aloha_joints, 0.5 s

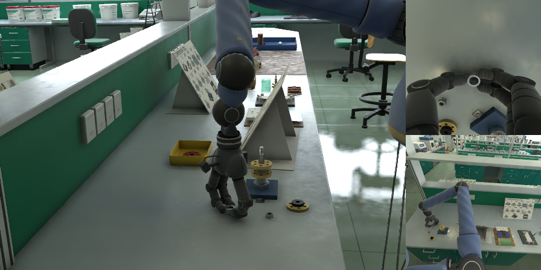R joints 107 8 -120 102 -60 11 -110, 694 97 5, -1 0 -100, 39 -92 -1, 18, tips 0 -23 159, 15 17 161, -15 19 160. Torso joints 684. Camera 898 1280 590, -11 -95 -30, -99 12 -3
[1.866, 0.131, -2.088, 1.776, -1.045, 0.194, -1.926, 0.12, 0.000, -0.023, 0.159, 0.015, 0.017, 0.161, -0.015, 0.019, 0.160, 0.684]

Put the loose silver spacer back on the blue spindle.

[1.865, 0.131, -2.088, 1.776, -1.045, 0.194, -1.926, 0.01, 0.000, -0.019, 0.157, 0.015, 0.015, 0.159, -0.015, 0.016, 0.159, 0.684]
